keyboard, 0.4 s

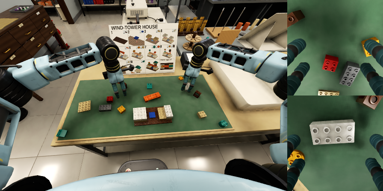R 260 476 437, 0 100 0, -33 0 -94, 88, tips 19 -52 131, 19 52 131, -19 52 131, -19 -52 131. L -128 431 356, 0 100 0, 37 0 -93, 74, tips 18 45 131, 19 -45 131, -19 -45 131, -19 45 131. Base. Head -4 54. Camera 531, 0 81 59, 100 0 0

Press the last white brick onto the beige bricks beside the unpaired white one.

R> f13 w1 q3 x11 thumb -1 6 0 index 0 -5 0 middle 0 -5 0 ring 0 7 1
